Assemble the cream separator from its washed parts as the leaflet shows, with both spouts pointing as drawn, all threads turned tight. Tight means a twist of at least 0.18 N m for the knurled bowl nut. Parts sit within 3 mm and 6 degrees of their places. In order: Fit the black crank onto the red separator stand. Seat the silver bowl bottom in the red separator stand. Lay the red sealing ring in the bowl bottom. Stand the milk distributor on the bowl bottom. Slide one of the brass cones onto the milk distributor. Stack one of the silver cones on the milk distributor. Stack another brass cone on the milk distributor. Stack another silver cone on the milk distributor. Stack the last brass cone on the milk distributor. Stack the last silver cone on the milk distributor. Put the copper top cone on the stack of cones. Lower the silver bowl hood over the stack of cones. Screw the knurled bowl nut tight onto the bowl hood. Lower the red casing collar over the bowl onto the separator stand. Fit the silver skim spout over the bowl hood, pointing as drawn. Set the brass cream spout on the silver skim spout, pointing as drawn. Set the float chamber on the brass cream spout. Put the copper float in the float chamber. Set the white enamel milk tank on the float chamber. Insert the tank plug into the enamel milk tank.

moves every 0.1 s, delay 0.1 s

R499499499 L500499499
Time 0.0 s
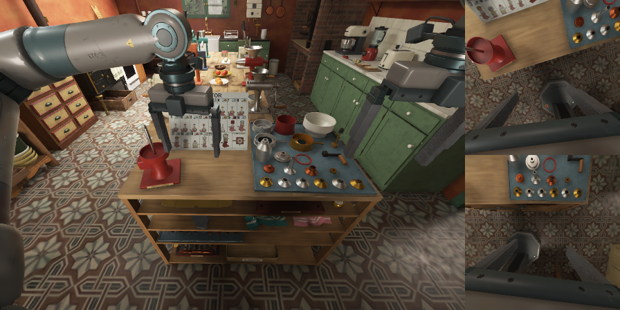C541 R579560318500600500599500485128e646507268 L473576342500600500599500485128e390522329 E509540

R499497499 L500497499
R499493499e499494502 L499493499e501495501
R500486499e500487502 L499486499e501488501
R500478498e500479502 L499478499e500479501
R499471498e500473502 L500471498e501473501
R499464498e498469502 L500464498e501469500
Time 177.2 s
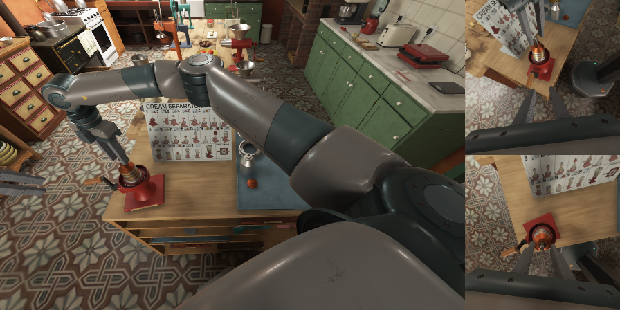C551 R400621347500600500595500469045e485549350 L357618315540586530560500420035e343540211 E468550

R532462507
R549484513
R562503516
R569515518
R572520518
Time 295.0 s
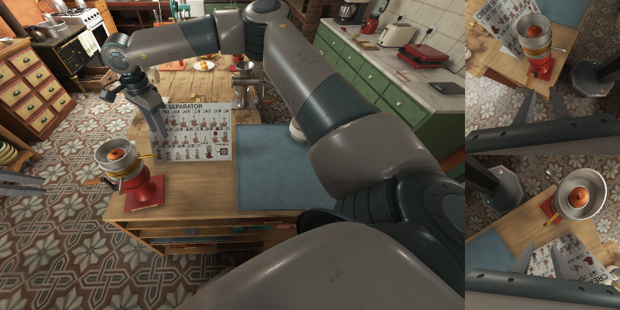C551 R441610366501600504419499559044e525531367 L357618315540586530560500420035e343541211 E468550

R573511532501498499500
R573513532502498498500
R572513532
R572514532502499498500
R572515531e562508499
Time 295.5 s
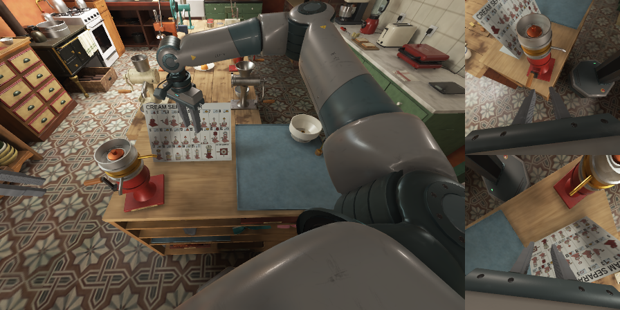C551 R466614378503600506418499557044e546533371 L357618315540586530560500420035e342541211 E468550

R572517531502498499500
R571518531502498499500
R571519531502498498500
R571519531
R571519531502499498500
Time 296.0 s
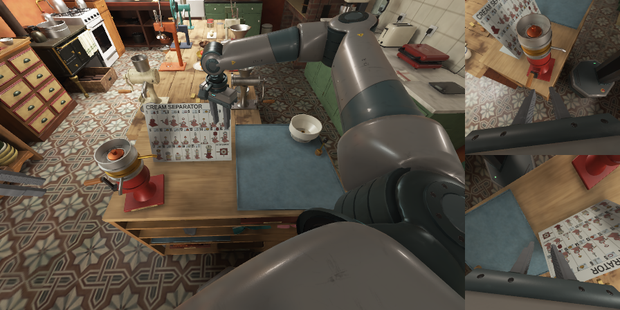C551 R492621390504600508417498555044e570537369 L357618315540586530560500420035e342541211 E468550

R571519531502498499500e550513486
R570519531502498499500e546511485
R570519531502498499500e543509484
R570519531502498498500
R570519531
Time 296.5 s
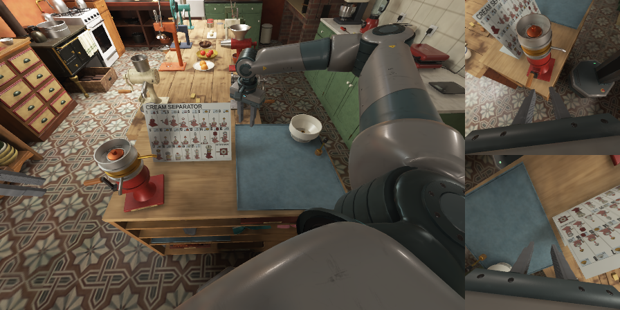C551 R521630404505599511415499553044e594542363 L357618315540586530560500420035e342541211 E468550

R570519531502499498500
R570519531502499499500
R570519531503498499500
R571519531
R570519531503498498500e520509487
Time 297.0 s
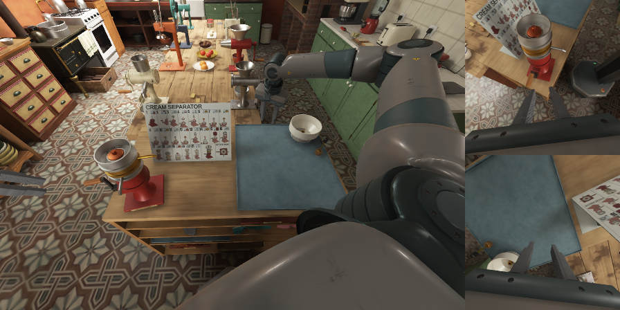C551 R545637415506599513414499551044e605546357 L357618315540586530560500420035e342541211 E468550

R570519531e516507489
R570518531502498498500e513506491
R570518531e509507493
R571518531502498498500
R570519531503499498500
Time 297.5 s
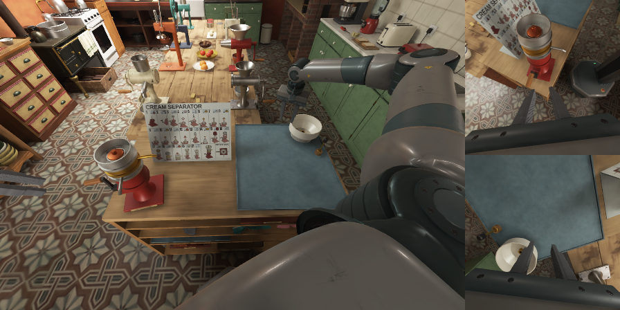C551 R572644428508599514413499549044e613549352 L357618315540586530560500420035e342541211 E468550

R570518531503499498500
R569518531503499498500
R564520528
R554524523502498499500
R539525517502499499500
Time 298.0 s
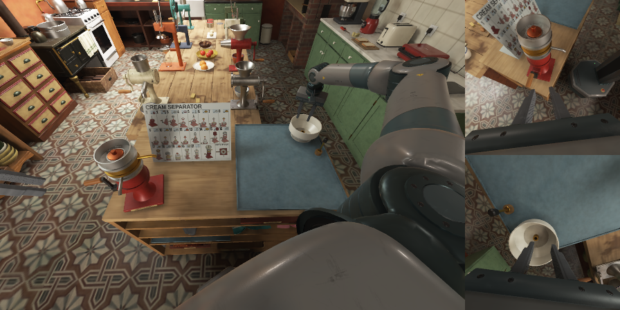C551 R600653441509598517412500548044e612555352 L357618315540587530560500420035e342541211 E468550

R523522510502499499500
R511516504
R504509501
R501504499
R500501499
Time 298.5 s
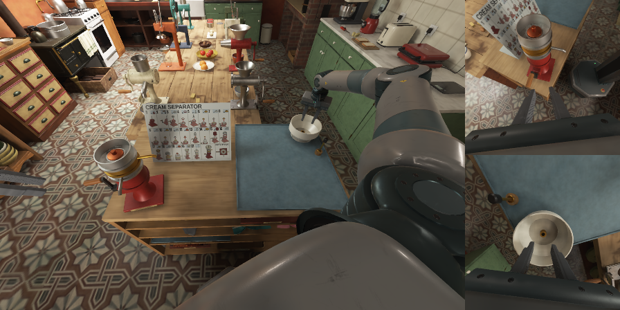C551 R606660444509598518412500547044e609559354 L357618315540587530560500420035e342541211 E468550

hold
hold
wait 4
R499498497
hold
hold
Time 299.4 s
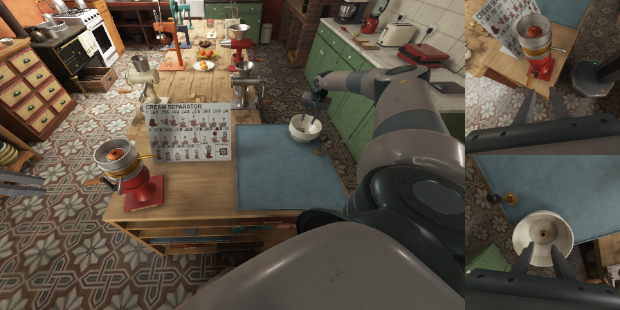C551 R606660444510598518412500547044e609559354 L357618315540587530560500420035e342541211 E468550

hold
hold
R500508498
R500519497
R499532497
R499541498
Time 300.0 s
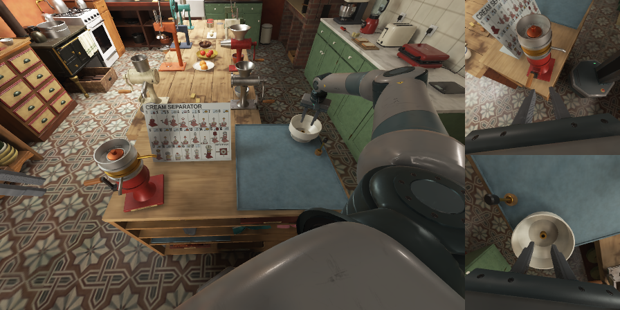C551 R606664443510598518412500547044e609560354 L357618315540587530560500420035e342541212 E468550

R499545498
R500545499
R500536499
R500526498
R500515498
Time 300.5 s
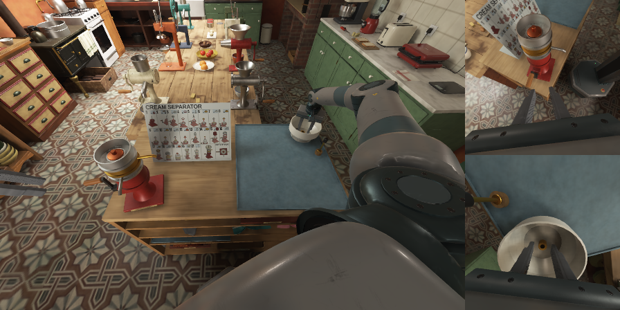C551 R606681443510598518412500547044e601572356 L357618315540587530560500420035e342541211 E468550

R499508498
hold
hold
R500499499
R500498499500500500460
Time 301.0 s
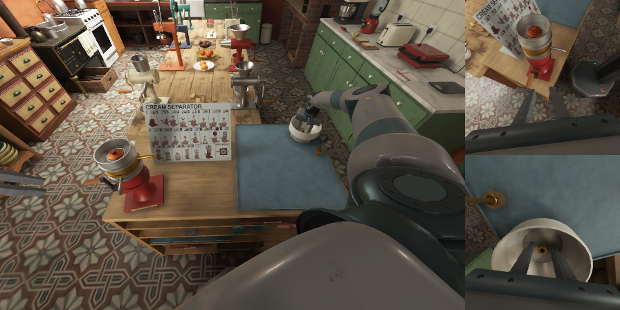C551 R606683443510598518412500547044e599574357 L357618315540587530560500420035e342541211 E468550

R500498499500500500460
R500498498500500500467
hold
R500496498
R498486497
R494472496e511476498
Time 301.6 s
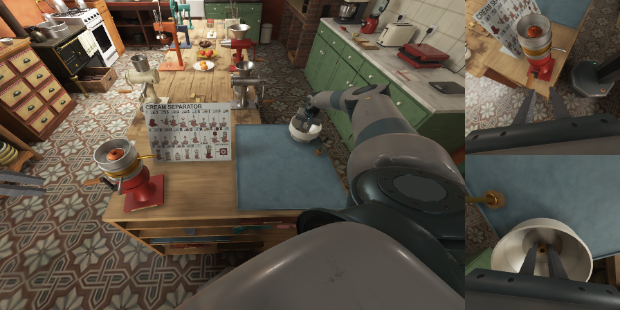C551 R606683443510598518412500547024e599574357 L357618315540587530560500420035e342541211 E468550

R482458491
R468449483500501500500
R454451476
R444457472500502500500
R438464470
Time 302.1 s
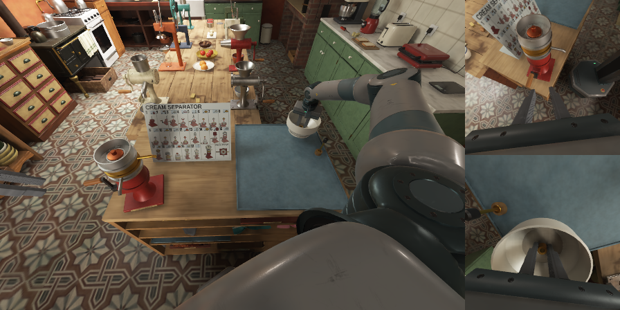C551 R594667438510598518412500548024e609559354 L357618315540587530560500420035e342541211 E468550

R435468469
R434469468500501501500e499483502 Le500502504
R433469468500501501500 Le501497503
R433468468500502501500e490485508
R434469468
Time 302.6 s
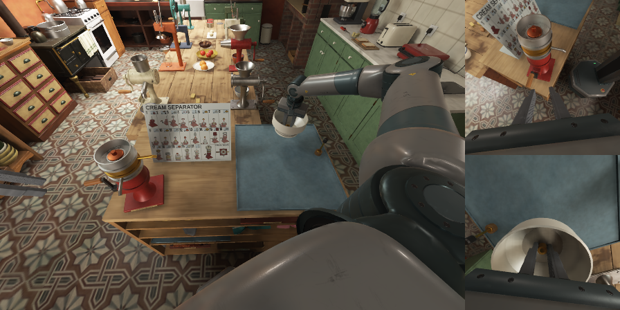C551 R569656426510598518413499550024e610553353 L357618315540587530560500420035e342541211 E468550

R434469468500502500500
R434469468
R434469468
R434469468499501500500e470487517
R435470468e465486519
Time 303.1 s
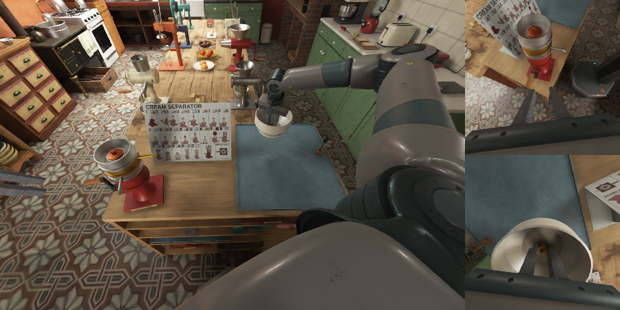C551 R547646416511598518414500552024e605549356 L357618315540587530560500420035e342540211 E468550

R435470468500502500500e460485520
R434470468
R435470468500502500500
R435469468
R436470468500501500500
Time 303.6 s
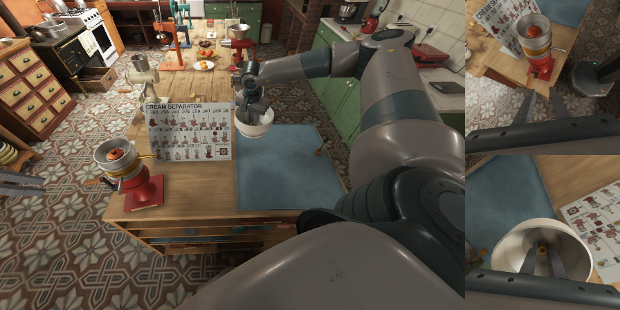C551 R519634403511598518416500554024e589542364 L357618315540587530560500420035e342540211 E468550

R435470468500501500500e447484516
R435470468500501500500e445482514
R435469469500502501500e442481512
R435470469e439484510
R436471468500502500500e438483507
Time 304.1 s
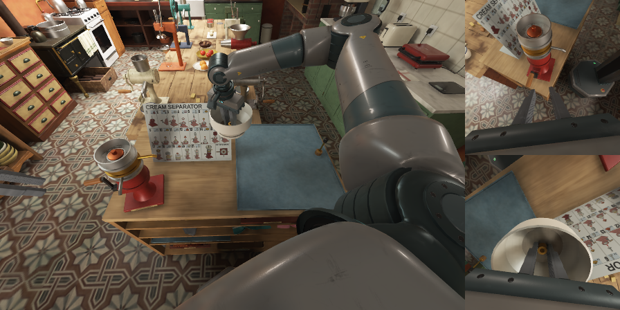C551 R497625392511598518417500555024e573538369 L357618315540587530560500420035e342540211 E468550

R435472469
R435472468500501500500
R435473468500501500500
R435475468500502501500
R434477467
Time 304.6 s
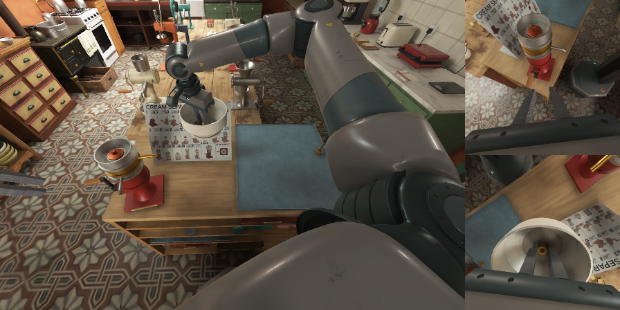C551 R469614379512598517418500557024e545531370 L357618315540586530560500420035e343540211 E468550

R434478467e431489489
R433479468500501500500e429490485
R433480467e429490481
R433481467500502500500
R433483467
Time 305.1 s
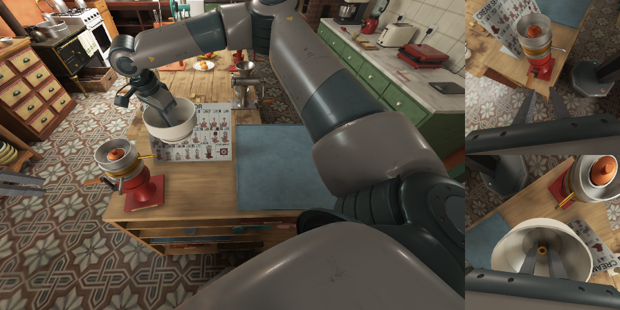C551 R446607368513598516419501559024e524527366 L357619315540586530560500420035e343540211 E468550

R433484467501502501500
R433485468
R433486467501501501500
R433486467500501501500
R435487468500501501500
